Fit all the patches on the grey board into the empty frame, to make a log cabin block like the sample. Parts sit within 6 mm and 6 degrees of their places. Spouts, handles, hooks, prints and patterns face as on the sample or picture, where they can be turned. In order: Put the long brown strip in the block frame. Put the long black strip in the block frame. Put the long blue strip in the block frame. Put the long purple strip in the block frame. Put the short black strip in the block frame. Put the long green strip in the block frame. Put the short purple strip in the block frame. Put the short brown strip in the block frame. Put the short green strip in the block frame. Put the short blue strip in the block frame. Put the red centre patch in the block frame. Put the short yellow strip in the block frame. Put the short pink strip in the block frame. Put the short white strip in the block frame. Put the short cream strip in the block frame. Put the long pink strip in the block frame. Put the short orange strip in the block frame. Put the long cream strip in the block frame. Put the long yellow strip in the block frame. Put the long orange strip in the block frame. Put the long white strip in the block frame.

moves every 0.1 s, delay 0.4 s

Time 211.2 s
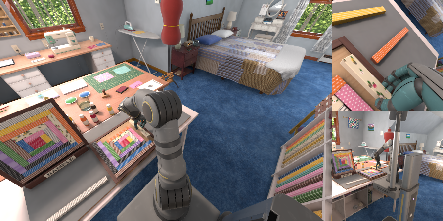C544 R460653370478594476564533569018t513524604i520554605m506554605e499558311

R498515499499501501500
R498516497
R498511495
R501505493
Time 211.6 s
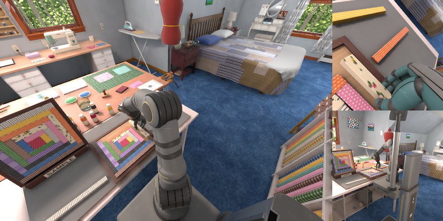C544 R460654370478595476564533569018t513524604i520554605m506554605e499558311

R503502492
R503501494
hold
hold
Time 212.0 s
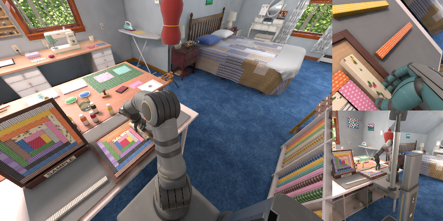C544 R459659368477594475565534568018t513524604i520554605m506554605e498559313

hold
Rt500505499i500497500m500497500
Rt499500500i500499500m500499500
Rt500499500i500501500m500501500
Rt500498500i500502499m500502499
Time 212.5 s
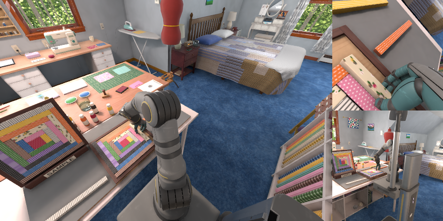C544 R460659367477594475564534568018t513524604i520554605m506554605e498559312

Rt500498500i500502500m500502500
Rt500497500i500503500m500503500
hold
hold
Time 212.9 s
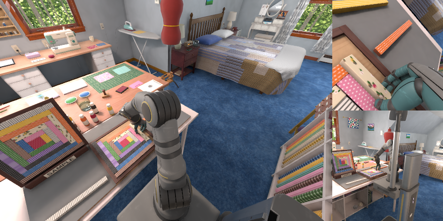C544 R460659366477594475565534568021t513522604i520556605m506556605e498559312

Rm500502500
hold
R500494501
R500484501m500503500
R500478503500498500500
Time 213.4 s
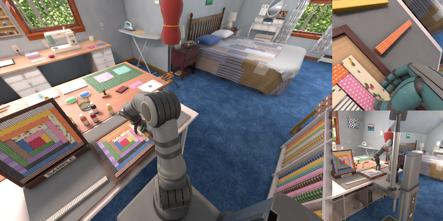C544 R460659366477594475565534568026t513519604i520559605m506557605e498559312

R499481506501494499500i500501500m500501500
R498488512502489498500
R496493520503484498500
R495496526504481498500e503506513
R494496530504479498500
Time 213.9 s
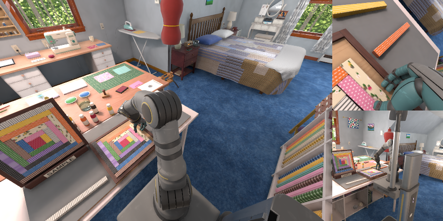C544 R460654367477594475564534569027t513519604i520559605m506560605e499557309

R494496532505479498500
R493497533505479498500
R493497533505479498500
R494498533505479498500
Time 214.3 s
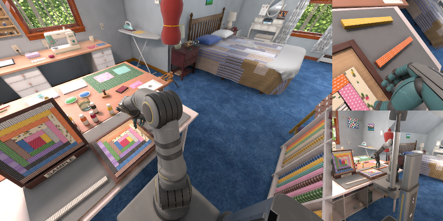C544 R459651374485596475549529582028t513519604i520560605m506560605e500559313

R494498533505479499500
R494498532505479500500
R494499532505479500500
R494500532505479500500
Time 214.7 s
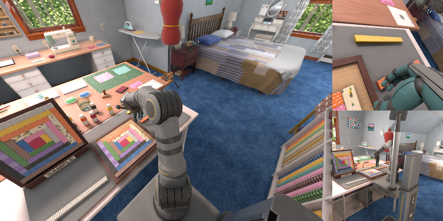C544 R457650386494597478526523594028t513519604i520560605m506560605e500563318

R495501533505479501500
R494501532505478501500
R495501532506479501500
R494502532506479502500
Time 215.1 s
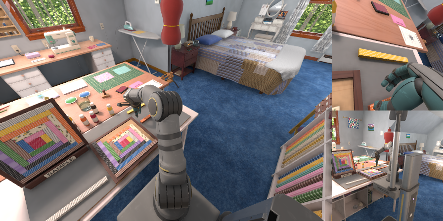C544 R455650398500598483500517598028t513519604i520560605m506560605e502568324

R494502533505479502500
R495503533505479502500
R495503531505479502500
R495503528505479503500
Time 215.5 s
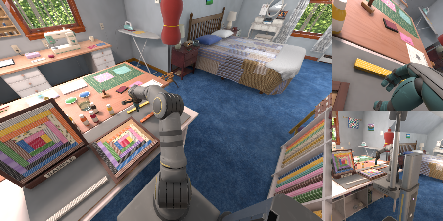C544 R453650410503599489474511596028t513519604i520560605m506560605e504576331

R497507524504480503500
R498513518503484502500
R499514511502489502500
R499509505
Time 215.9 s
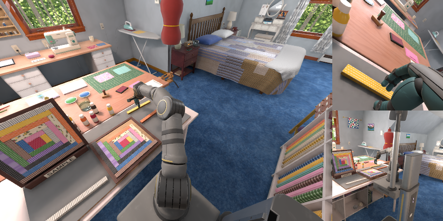C544 R450651422503600496449505586028t513519604i520560605m506560605e506588339

R500503502501498501500
hold
hold
R500505500
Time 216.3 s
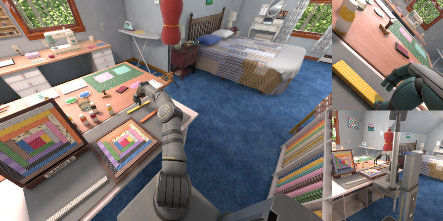C544 R450656428500600499434501575028t513519604i520560605m506560605e506598342

R500511499500499499500
R500515499
R500514499
R500510500
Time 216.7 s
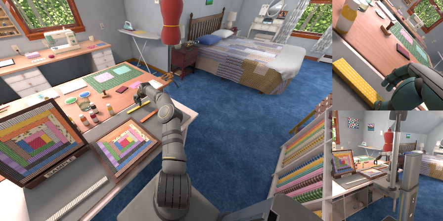C544 R450656428500600500433500574028t513519604i520560605m506560605e506599342

R500507500
R499504500
hold
R500500500
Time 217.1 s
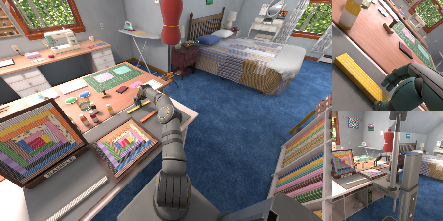C544 R450661428500600500432500574028t513519604i520560605m506560605e506601343

hold
hold
hold
R500500500t500502500i500497500m499498500
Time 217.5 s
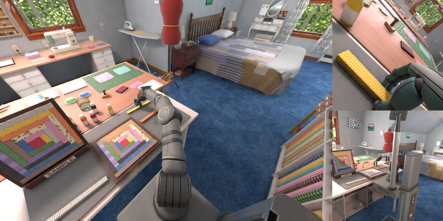C544 R450662428500600500432500574028t513519604i520560605m506560605e506601343

R500501500t500504500i500495500m499496500
Rt500504500i500495500
Rt500504500i500495500m500496500
Rt500499500i500499500m500496500
R500498500t500499500m500501500
R500488500t500505499i499497499m500500499e503498499
R499478499t501510498i499495499m500498499
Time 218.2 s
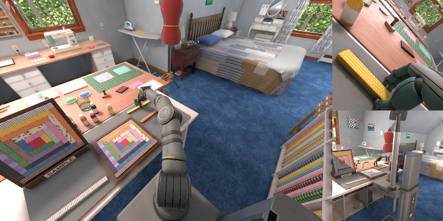C544 R450663428500600500432500574020t513522604i520555606m505556605e506601343

R496471493499500499500t501511497i499494498m500496499
R492472484497499498500
R486479471496499496500i499493498m500495499
R481486460495498495500
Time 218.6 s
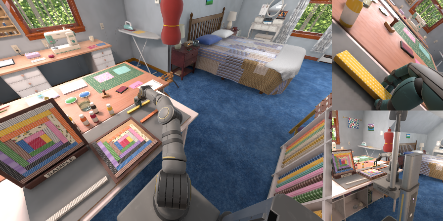C544 R450659428500600500432500574019t513523604i520554605m505556604e506600343

R477492450494498494500
R475495445493498494500t501510498i499494499
R473497442493498494500
R472499441493498494500e492475484
